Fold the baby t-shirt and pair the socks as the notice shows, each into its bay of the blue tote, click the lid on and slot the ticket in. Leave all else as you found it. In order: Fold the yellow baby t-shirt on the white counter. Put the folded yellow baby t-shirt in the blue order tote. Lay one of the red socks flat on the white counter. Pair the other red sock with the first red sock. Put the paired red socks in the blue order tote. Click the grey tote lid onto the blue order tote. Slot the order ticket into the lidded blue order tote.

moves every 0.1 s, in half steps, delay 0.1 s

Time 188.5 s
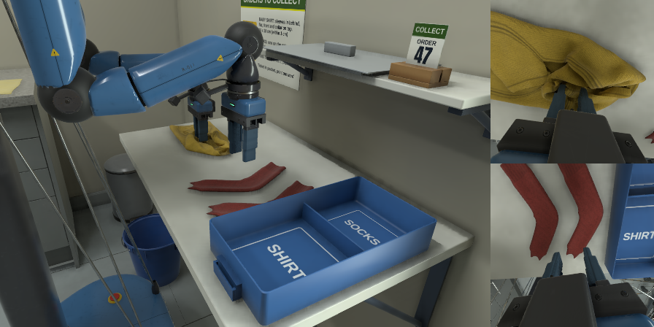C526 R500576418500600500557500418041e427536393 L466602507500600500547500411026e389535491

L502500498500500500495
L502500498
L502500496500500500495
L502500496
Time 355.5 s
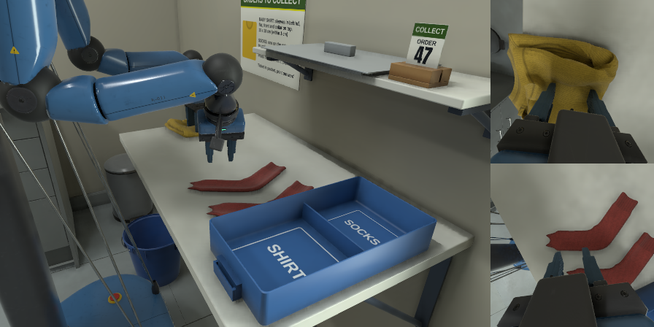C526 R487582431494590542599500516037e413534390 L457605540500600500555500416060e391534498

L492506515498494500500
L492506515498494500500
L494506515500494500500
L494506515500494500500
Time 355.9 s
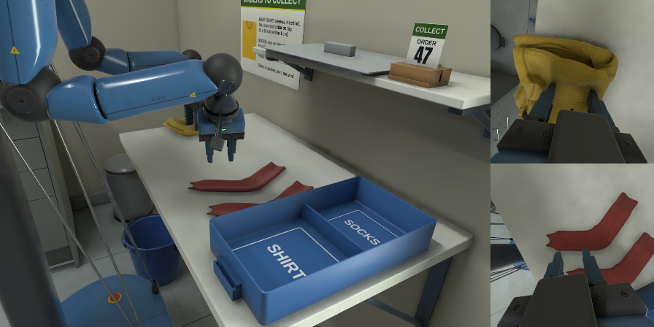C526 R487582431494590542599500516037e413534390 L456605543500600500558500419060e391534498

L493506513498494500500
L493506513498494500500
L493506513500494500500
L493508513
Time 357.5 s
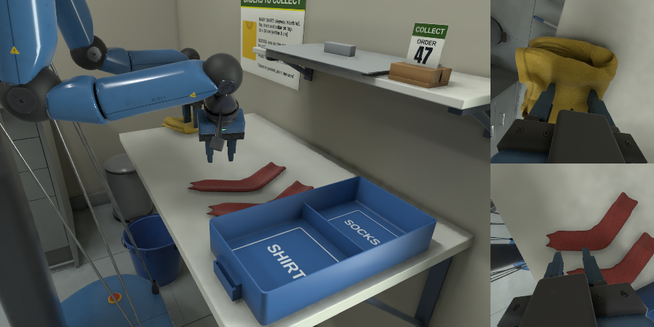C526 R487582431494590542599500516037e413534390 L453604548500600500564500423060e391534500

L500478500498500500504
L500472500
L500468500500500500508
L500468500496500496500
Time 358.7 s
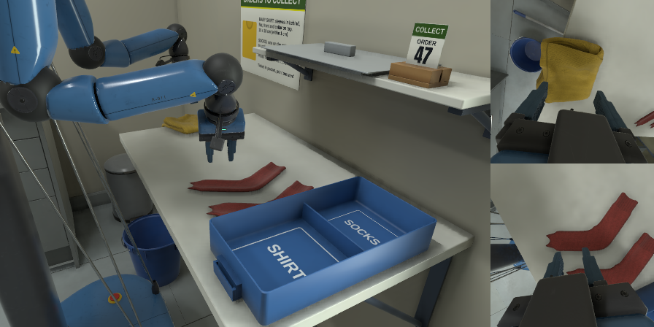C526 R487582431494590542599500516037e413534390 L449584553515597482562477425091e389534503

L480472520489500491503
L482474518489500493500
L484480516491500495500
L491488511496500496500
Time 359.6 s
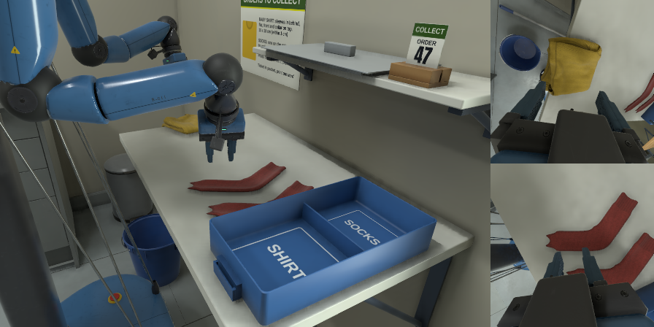C526 R487582431494590542599500516037e413534390 L444577559522594473560466428094e388533508

R500534500e502536500 L500534500e500536500
R500544500e500544500 L500546500e500544498
R500548500e500542500 L500548500e500542498
R500546500e500540500 L500546500e500542498
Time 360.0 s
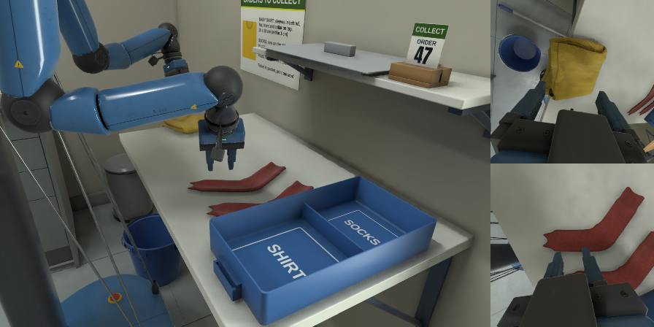C526 R487589431494591542599500516037e413541390 L444584558522594473560466428094e388539507

R500536500e500542500 L500534500e500540500
R500518500e502530500 L500516500e500530500
hold
L500500500
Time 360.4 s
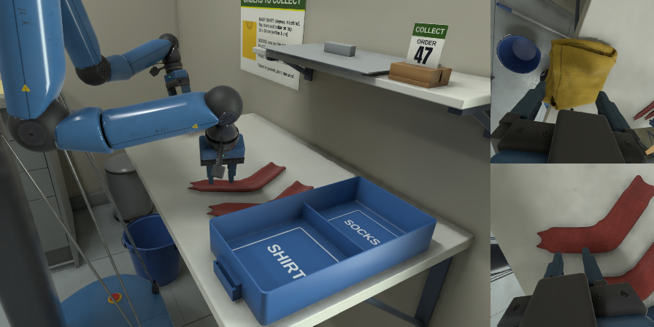C526 R487597431494590542599500516037e413549390 L444592558522594473560466428094e388547507

hold
hold
L495502507493500493500
L489506511484500488500
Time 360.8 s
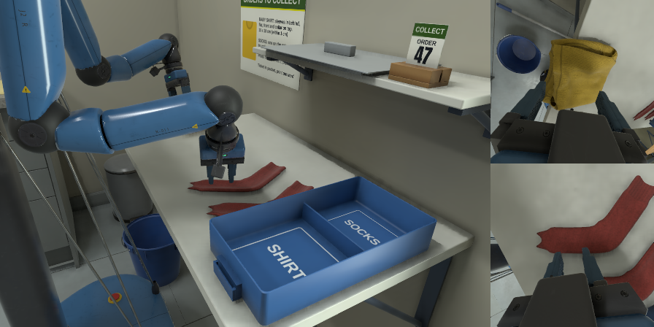C526 R487597431494590542599500516037e413549390 L444592558522594473560466428094e388547507

L486508516482498484500
L487508514482498484500
L489510511482500484500
L491512511482500486500
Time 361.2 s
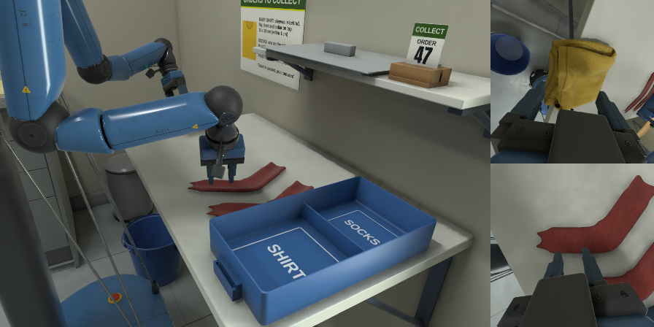C526 R487597431494590542599500516037e413549390 L441593561532587462556450434094e388546512

L493512509482500486500
L493514507482500484500
L494516505482500484500
L496516504484500486500
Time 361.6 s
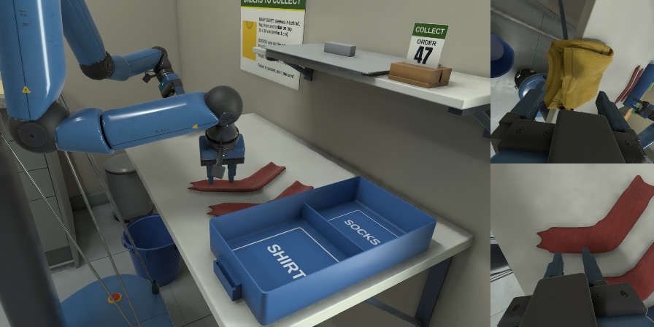C526 R487597431494590542599500516037e413549390 L440596563541576450549435442094e387544518

L496518504486500487500
L496520502486500487500
L498524500486500487500
L500526500487500489500
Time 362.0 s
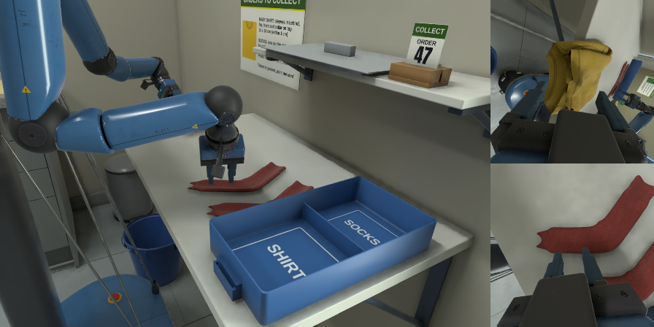C526 R487597431494590542599500516037e413549390 L439600564549565442542424450094e387542524

L500526502487500489500
L500520500487500489500
L500516498491498493500
L504514496
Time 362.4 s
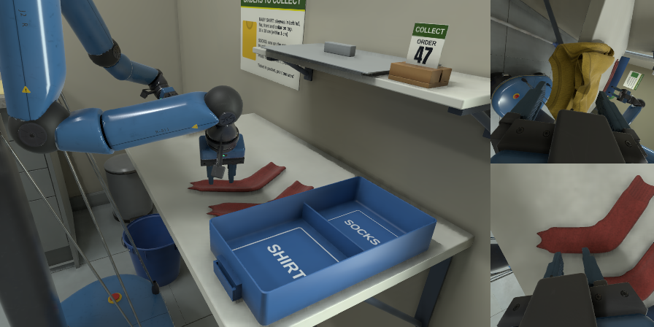C526 R487597431494590542599500516037e413549390 L439606564554554435535416459094e389537534

L507512491498500498500
L511510487
L511508487498500498500
L511506487
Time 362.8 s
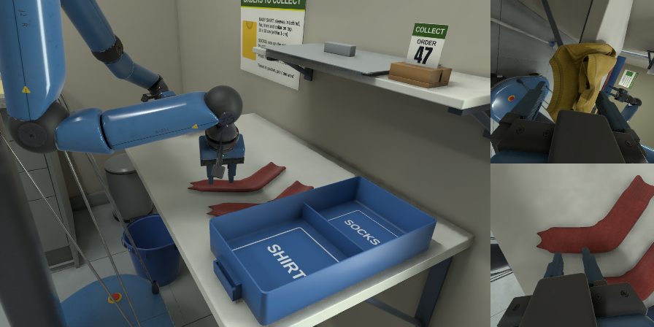C526 R487597431494590542599500516037e413549390 L440608562555551434533414461094e390535536

L511504489
L511504487
L511504487
L509504489
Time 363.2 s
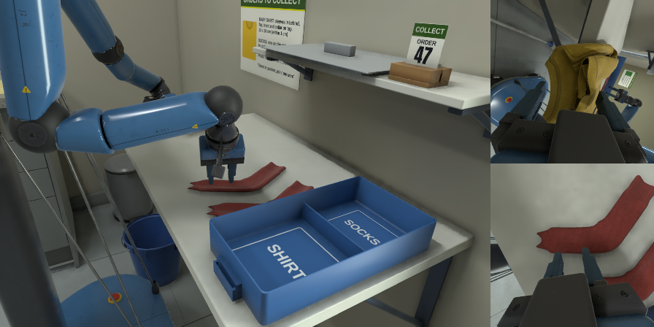C526 R487597431494591542599500516037e413549390 L443610560556550434533414462094e391536535

L509502489
L511502487
L511502487
L511502489
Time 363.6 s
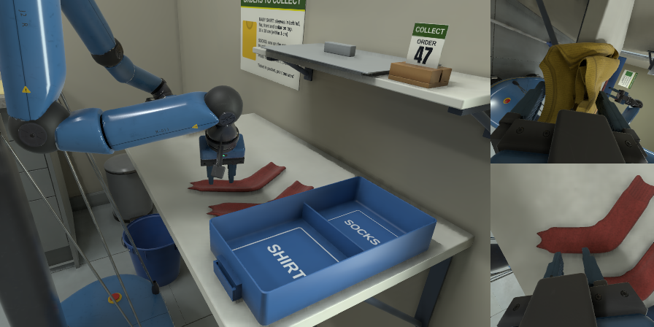C526 R487597431494591542599500516037e413549390 L445610557556550434533414462094e391538532

L505500493
hold
hold
hold
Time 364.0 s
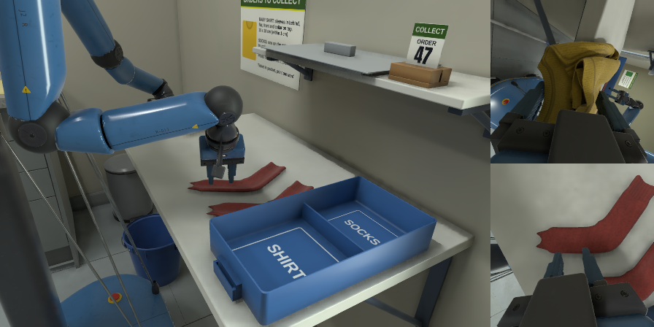C526 R487597431494591542599500516037e413549390 L446611555556550434533414462094e391538530

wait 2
L500492502500500498500
L498486504498500498500
L496484504498500498500
L496484504
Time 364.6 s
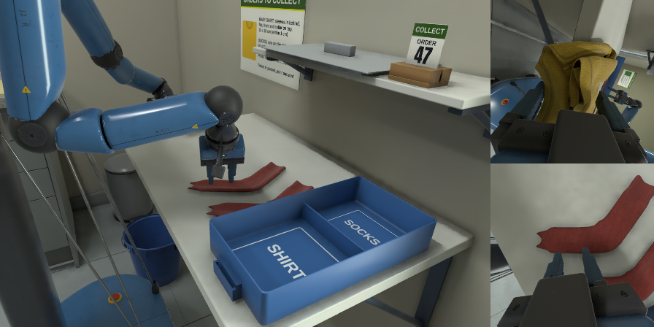C526 R487597431494590542599500516037e413549390 L446609556556549434532413462094e391538530

L496484502498500498500
L496484502
L496486502498502498500
L498486502498502498500
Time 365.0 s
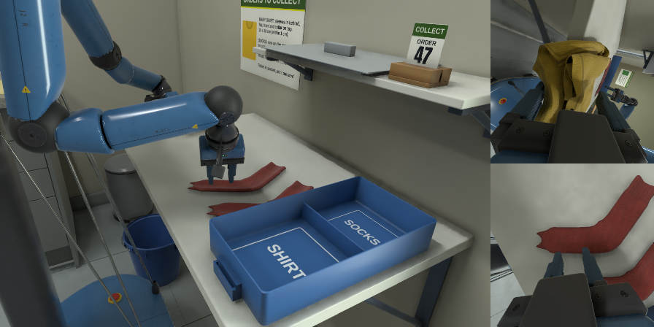C526 R487597431494591542599500516037e413549390 L445606557557548433531412463094e390539530

L500486504498500498500
L498488502498500498500
L498488500498500498500
L500488500498500498500
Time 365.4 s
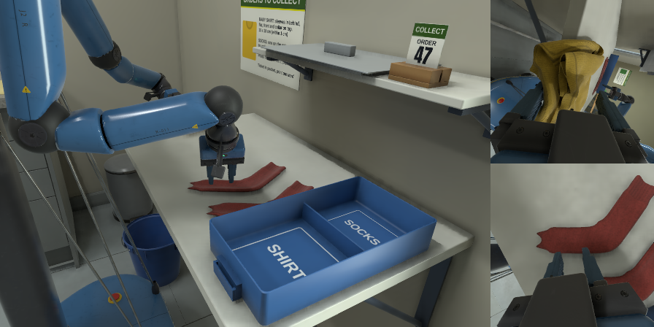C526 R487597431494591542599500516037e413549390 L445603557557546432530411465094e390539530

L500488500498500498500
L498488502
L498490500498500498500
L500492500
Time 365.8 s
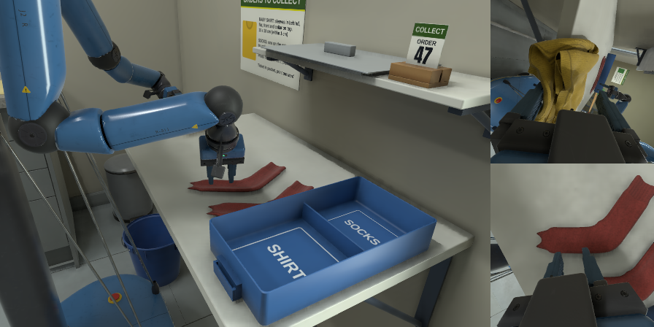C526 R487597431494590542599500516037e413549390 L445601557557545431529411466094e389539529

L502492500
L502492498
L504492496502500500500
L503494494
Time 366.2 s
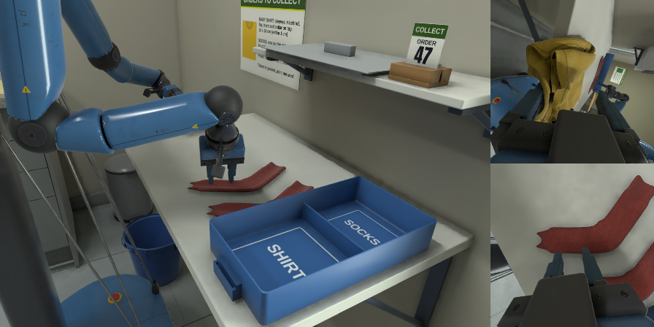C526 R487597431494591542599500516037e413549390 L445599557558544431528410466094e389540529

L505494491
L507494491500500502500
hold
hold
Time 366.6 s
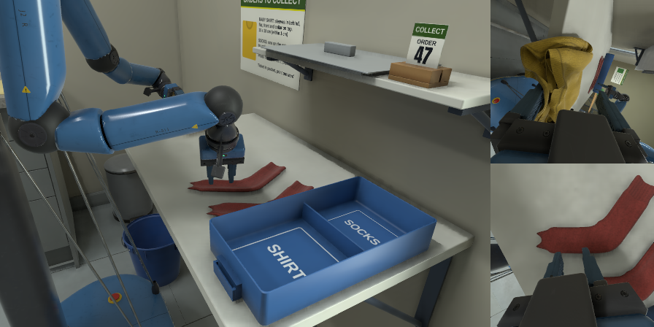C526 R487597431494591542599500516037e413549390 L446598556557545432529411465094e389541526

hold
hold
L498496500
L494494505
L493494509500500500500
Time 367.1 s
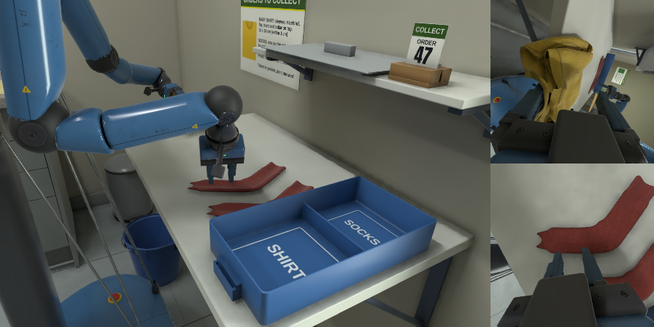C526 R487597431494591542599500516037e413549390 L446597556557545431529411465094e389541526

L493496509
L491496509
L491496509502500500500
L491498509
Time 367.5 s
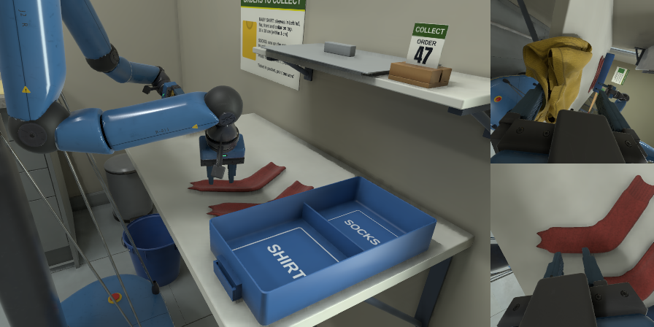C526 R487597431494590542599500516037e413549390 L444596558557545431529411465094e389540527

L491498509
L493498511
L493500511
L491502511502500502500
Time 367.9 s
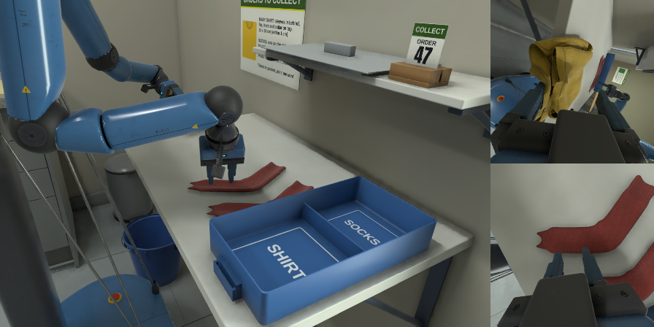C526 R487597431494590542599500516037e413549390 L442596560557546432529411464094e388540529

L489504511
L487504512502500502500
L487506512502500504500
L491510511
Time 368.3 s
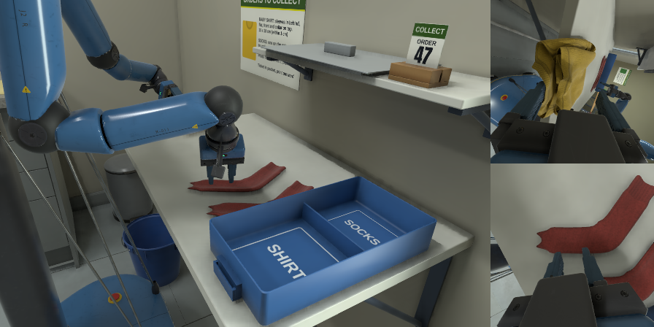C526 R487597431494591542599500516037e413549390 L440597563557547433530412463094e388539531

L495512507502500502500
L498512502502500502500
L500514500
L500518500502500502500
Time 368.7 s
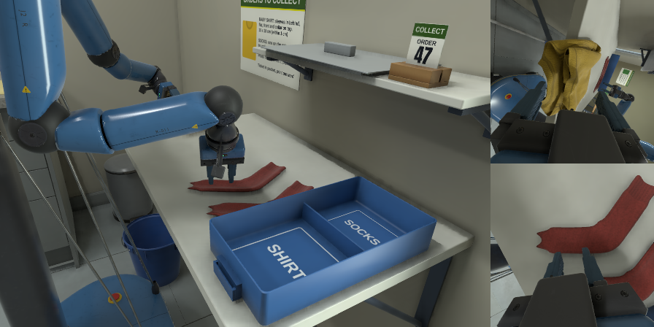C526 R487597431494591542599500516037e413549390 L439599564556549433531413462094e388538533

L500520500
L500522500
L500522500
L500514500
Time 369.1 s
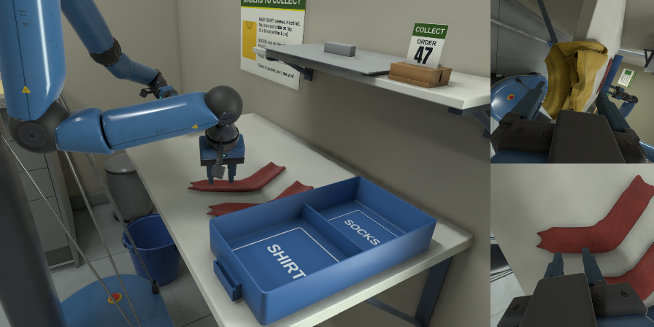C526 R487597431494590542599500516037e413549390 L439604564555550434532414461094e389536535

L500504500502500502500
hold
hold
hold
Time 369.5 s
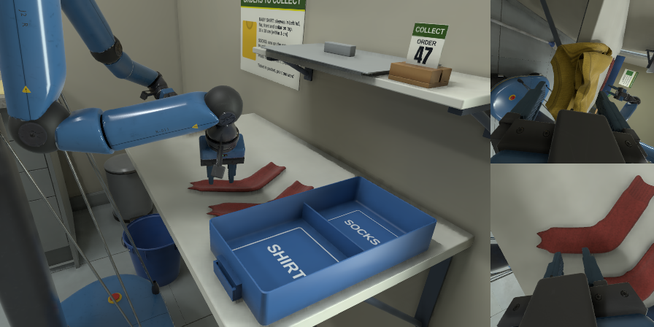C526 R487597431494591542599500516037e413549390 L439606564555551434533414460094e389536536

hold
hold
hold
hold
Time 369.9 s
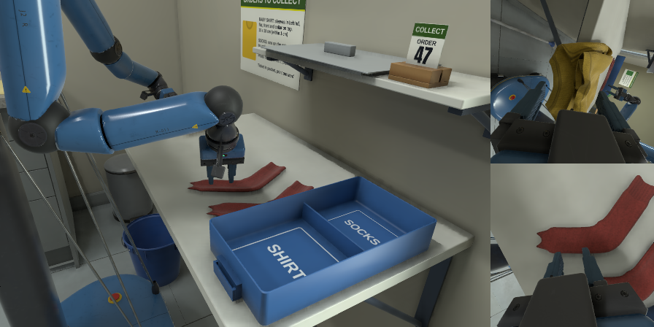C526 R487597431494591542599500516037e413549390 L439606564555551434533414460094e389536536

hold
hold
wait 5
L502506498
L503510494
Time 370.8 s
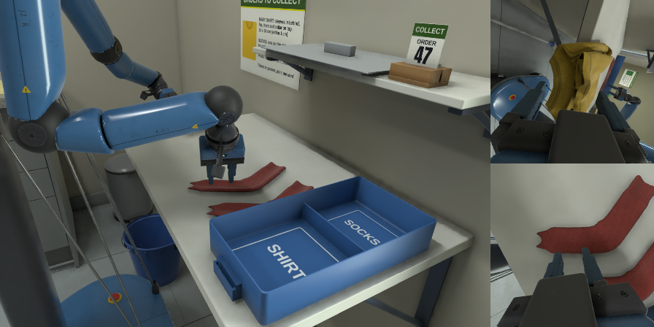C526 R487597431494591542599500516037e413549390 L439606564555551434533414460094e389536536

L505512491
L505510491
L507508493
L507508491
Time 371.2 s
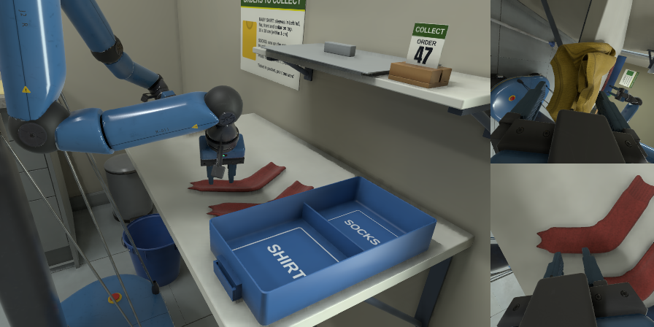C526 R487597431494591542599500516037e413549390 L440608563555551434533414460094e390535536

L509506489
L512504484
L514502480498500498500
L516502480
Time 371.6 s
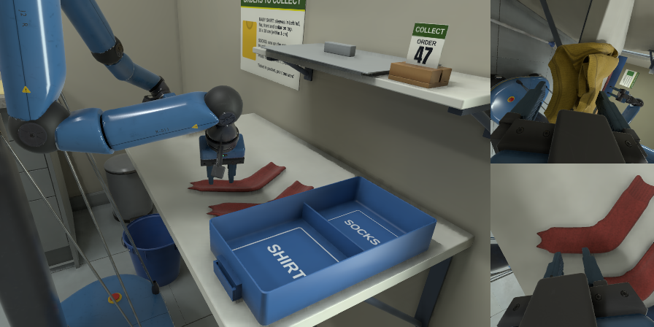C526 R487597431494591542599500516037e413549390 L442609560555551434533414460094e390536534

L518504480
L520504478498498498500
L518502480
L514500482
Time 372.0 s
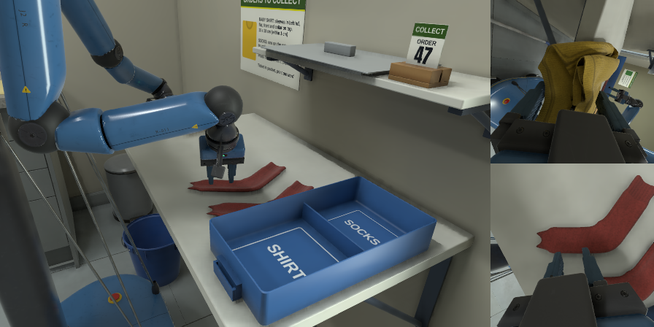C526 R487597431494591542599500516037e413549390 L446610555556550434532413462094e391538531

L511500487
L507500493498500498500
L502498498
L498496502
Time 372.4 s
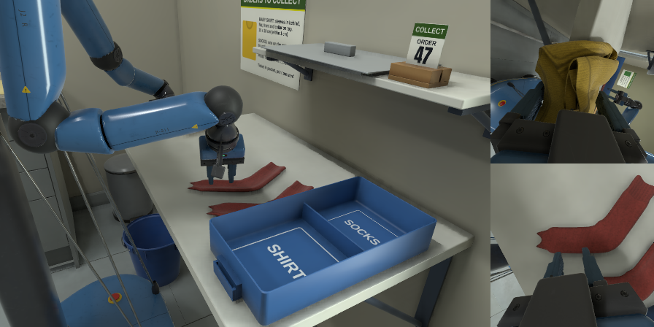C526 R487597431494590542599500516037e413549390 L448610553556549433532413463094e391539529

L495492507
L491488509500500498500
L491486509
L491486509
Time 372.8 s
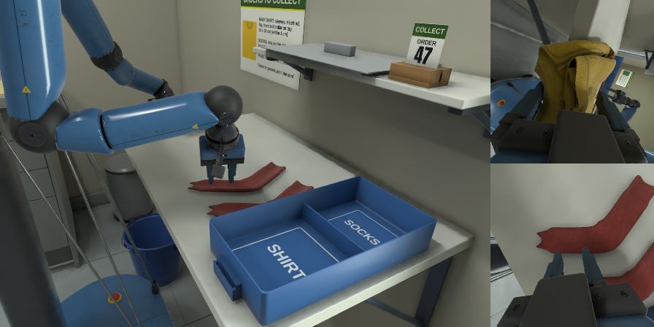C526 R487597431494591542599500516037e413549390 L447609554557548433531412463094e391539529

L491486509498500500500
L493486509
L495486509
L495486507500502498500
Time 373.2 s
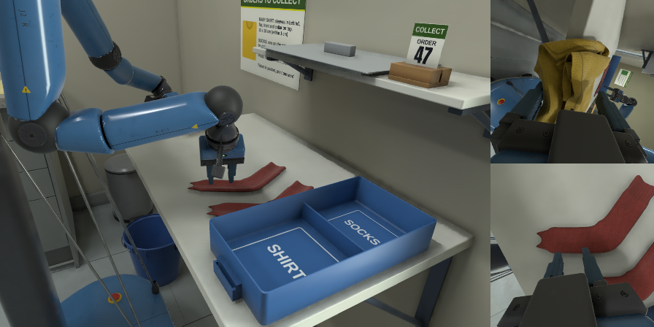C526 R487597431494590542599500516037e413549390 L446606556557547433531412464094e390539529

L494486505498500498500
L496486504498500498500
L496486502
L498484502
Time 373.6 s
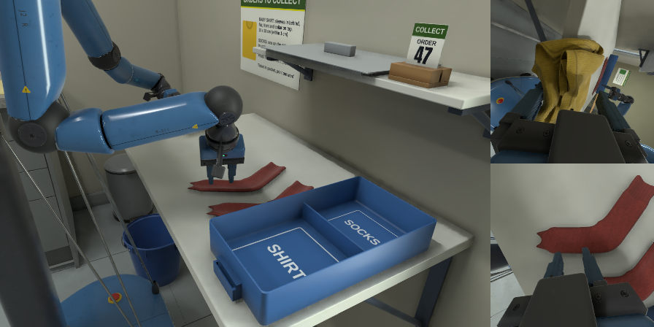C526 R487597431494591542599500516037e413549390 L445603557557546432530411465094e389539529

L498484500
L500486500
L502486498
L502484498
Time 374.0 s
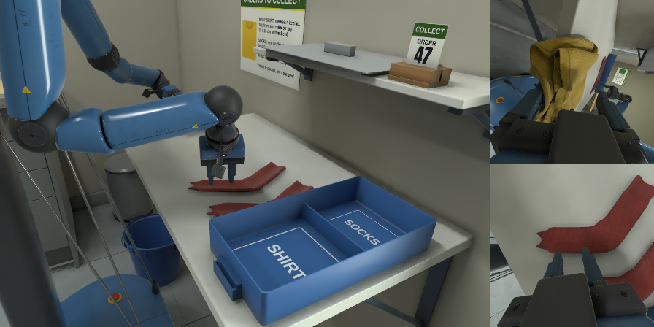C526 R487597431494591542599500516037e413549390 L444600558557546432530411465094e389540528

L502484498
L502486498
L504488496
L504488496
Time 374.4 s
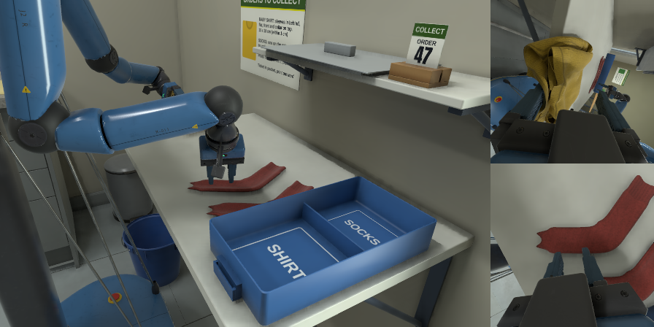C526 R487597431494591542599500516037e413549390 L445596557557546432529411465094e388541526

L502490496
L502492496
L504494496
L506494495
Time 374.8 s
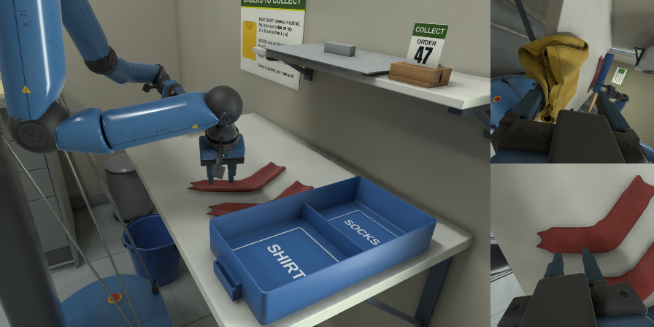C526 R487597431494591542599500516037e413549390 L445594556557546432529411465094e388542524

L506494495
L504496496
L502498496
hold
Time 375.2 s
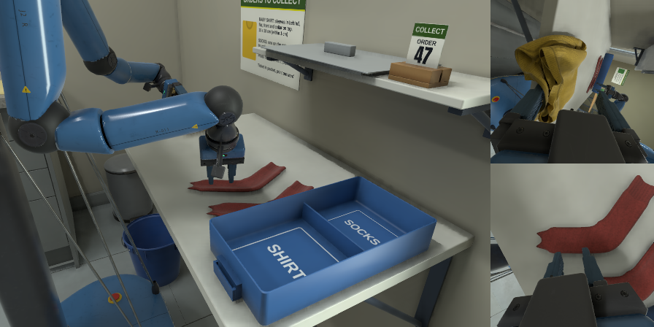C526 R487597431494591542599500516037e413549390 L446593555557546432529411465094e388542523

hold
hold
L500500500500500500495
hold
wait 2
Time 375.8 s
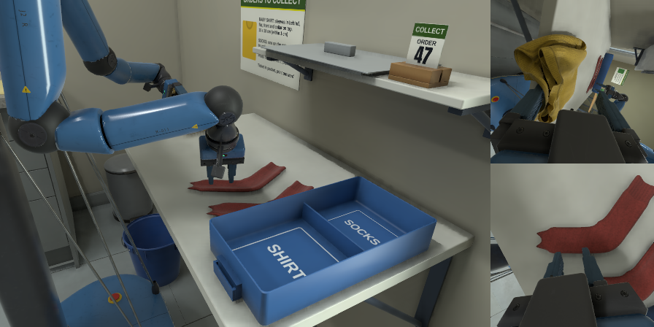C526 R487597431494591542599500516037e413549390 L446593555557546432529411465092e388542523

L500498500500500500495
hold
L500500500
hold
L498502502500500500495
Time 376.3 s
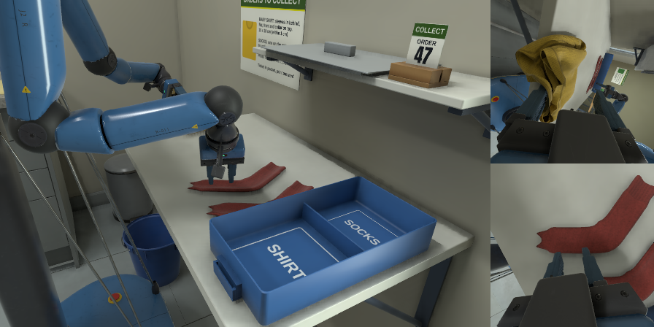C526 R487597431494591542599500516037e413549390 L446593555557546432529411465084e388542523

L498506502
L496508502500500498495
L496510504
L496510504500500500495
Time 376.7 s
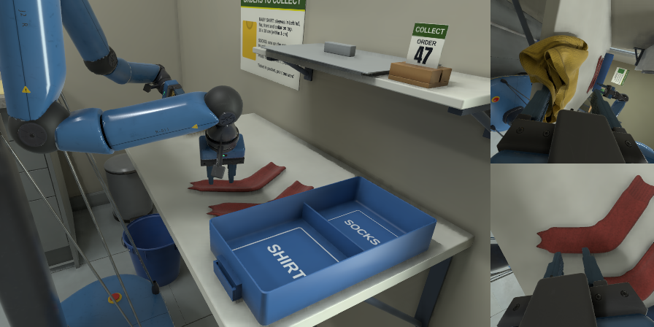C526 R487597431494590542599500516037e413549390 L446595555557545432529411465074e388542524

L496510504
L496508504500500500495
L496508502
L496510502500500500495
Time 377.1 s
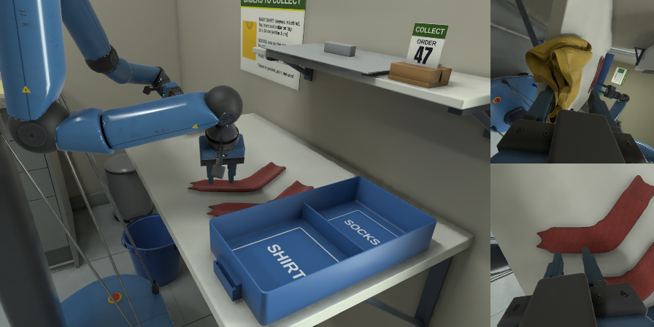C526 R487597431494591542599500516037e413549390 L445597557557545432529411465064e388541526

L496510504
L496510504500500502495
L496510504
L496510504500500500495
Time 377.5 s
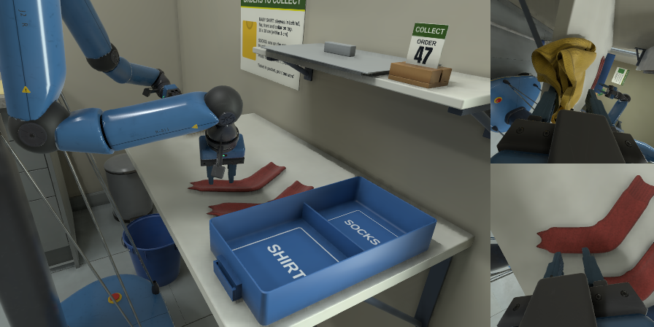C526 R487597431494590542599500516037e413549390 L445599557557545432529411465054e389540528

L496510504
L496510502500500500495
L496508504
L496508504500500500495
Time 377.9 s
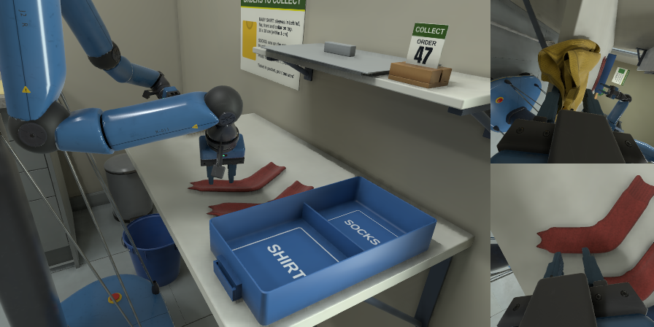C526 R487597431494591542599500516037e413549390 L444601558557545432529411465044e389539530

L496506502
L498504500500500500495
hold
L500500500500500500495
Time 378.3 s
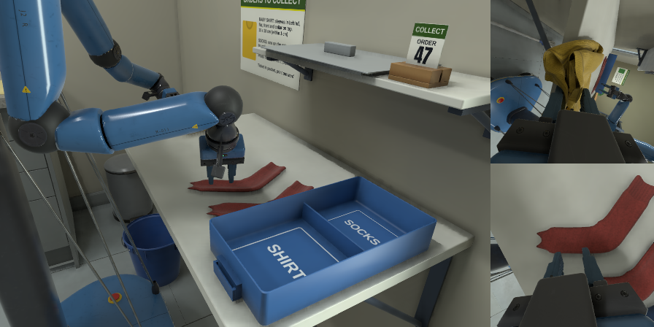C526 R487597431494591542599500516037e413549390 L443603559557545432529411465034e389538532

hold
L500498500500500500495
hold
L500500500500500500495
